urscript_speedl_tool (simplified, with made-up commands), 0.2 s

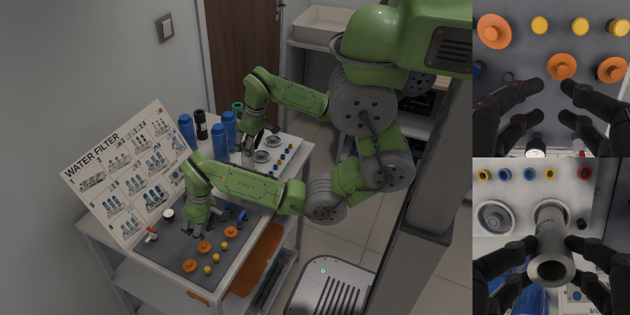R -3 753 904, -16 98 9, -50 0 -87, 24, tips 19 -20 146, 18 21 146, -18 20 146, -18 -20 146. L -150 828 636, -12 99 6, -50 0 -87, 15, tips 18 16 147, 18 -15 147, -18 -15 146, -18 16 146. Base. Camera 912, -4 66 75, 100 5 0

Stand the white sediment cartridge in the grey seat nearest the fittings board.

right: speedl(in_tool([0.011, -0.001, 0.040, 0.00, 0.00, 0.00]), a=5)
right: rq_move(236)
right: set_thumb([0.000, 0.000, 0.000])
right: set_index([0.000, 0.000, 0.000])
right: set_middle([0.000, 0.000, 0.000])
right: set_ring([0.000, 0.000, 0.000])
left: speedl(in_tool([0.000, 0.000, 0.000, 0.00, 0.00, 0.00]), a=5)
left: rq_move(224)
left: set_thumb([0.000, 0.000, 0.000])
left: set_index([0.000, 0.000, 0.000])
left: set_middle([0.000, 0.000, 0.000])
left: set_ring([0.000, 0.000, 0.000])
set_base([0.000, 0.000, 0.00])
